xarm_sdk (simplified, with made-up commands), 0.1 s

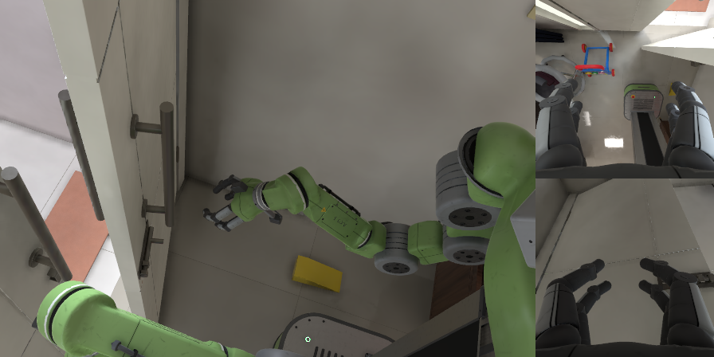R 521 -175 879, 62 -5 -78, 5 100 -2, 49, tips 18 -36 147, 18 29 146, -18 29 146, -18 -29 146. L 592 232 1012, 0 0 -100, 0 -100 0, 126, tips 18 74 147, 18 -74 147, -18 -74 147, -18 74 147. Camera 409 356 1939, 2 -52 -85, -95 -29 15
right.set_servo_cartesian([520.8, -175.2, 878.7, -178.4, 38.3, 178.3])
right.set_gripper_position(329)
right.move_thumb(18.4, -35.6, 146.6)
right.move_index(18.4, 29.2, 146.2)
right.move_middle(-18.4, 29.2, 146.2)
right.move_ring(-18.4, -29.3, 146.2)
left.set_servo_cartesian([591.8, 232.0, 1011.9, 180.0, 0.1, 0.0])
left.set_gripper_position(850)
left.move_thumb(18.4, 74.0, 146.6)
left.move_index(18.4, -74.1, 146.5)
left.move_middle(-18.4, -74.1, 146.5)
left.move_ring(-18.4, 74.1, 146.5)

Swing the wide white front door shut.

right.set_servo_cartesian([526.5, -149.4, 854.3, -178.6, 46.3, 177.6])
right.set_gripper_position(348)
right.move_thumb(18.4, -33.6, 146.8)
right.move_index(18.4, 34.0, 147.1)
right.move_middle(-18.4, 34.0, 147.1)
right.move_ring(-18.4, -34.0, 147.1)
left.set_servo_cartesian([592.1, 231.9, 1011.7, 180.0, 0.0, 0.0])
